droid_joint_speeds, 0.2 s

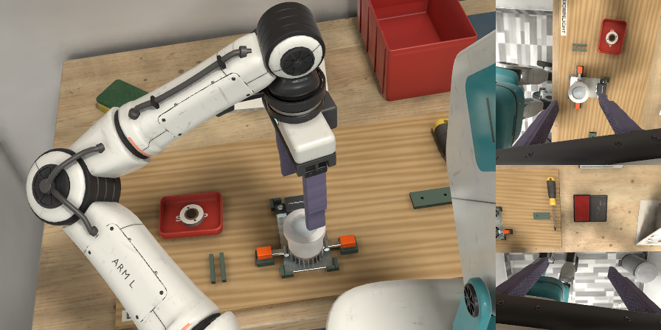R joints 135 40 -84 100 -47 115 -109, 326 -181 262, 0 0 -100, 0 -100 0, 128. L joints 110 45 -69 113 119 -115 -173, 342 192 167, 0 0 -100, 94 35 0, 85. Torso joints 280. Camera -187 160 871, 63 12 -77, 5 -99 -11

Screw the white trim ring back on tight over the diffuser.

[-0.01, 0.00, 0.00, 0.01, -0.01, -0.01, 0.00, 0.00, 0.15, -0.03, -0.07, -0.09, 0.08, -0.01, -0.02, 0.33, 0.004]
